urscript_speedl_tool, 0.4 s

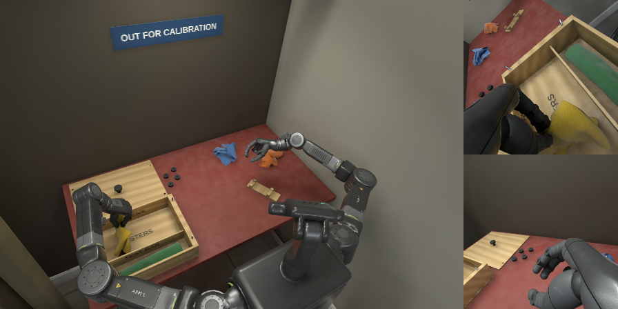R 164 934 956, -63 64 -44, -63 -9 78, 22, tips 15 28 124, 24 66 125, 6 65 125, -10 40 66, -22 39 60. L -341 1044 649, -12 99 -7, -86 -14 -49, 2, tips 14 -30 125, 24 -46 124, 8 -47 125, -10 -43 56, -22 -42 51. Base. Camera 2026, 6 69 72, 100 -9 0

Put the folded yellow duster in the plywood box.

speedl(in_tool([-0.001, 0.000, -0.001, 0.00, 0.00, 0.00]), a=5) # right
rq_move(196) # right
set_thumb([0.000, 0.000, 0.000]) # right
set_index([0.000, 0.000, 0.000]) # right
set_middle([0.000, 0.000, 0.000]) # right
set_ring([0.000, 0.000, 0.000]) # right
set_little([0.000, 0.000, 0.000]) # right
speedl(in_tool([0.000, -0.068, 0.011, 0.00, 0.00, 0.00]), a=5) # left
rq_move(255) # left
set_thumb([0.000, 0.000, 0.000]) # left
set_index([0.000, 0.000, 0.000]) # left
set_middle([0.000, 0.000, 0.000]) # left
set_ring([0.000, 0.000, 0.000]) # left
set_little([0.000, 0.000, 0.000]) # left
set_base([0.000, 0.000, 0.000])
